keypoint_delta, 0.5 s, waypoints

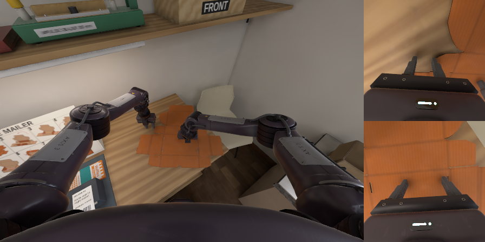R 35 690 406, 1 93 38, 100 0 -2, 90. L -220 686 490, 4 100 0, 100 -4 -2, 39. Base. Head 0 52. Camera 708, 0 78 62, 100 0 0

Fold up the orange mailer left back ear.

R499508500497501500506501499 L490475501588456495591503496 B500500500
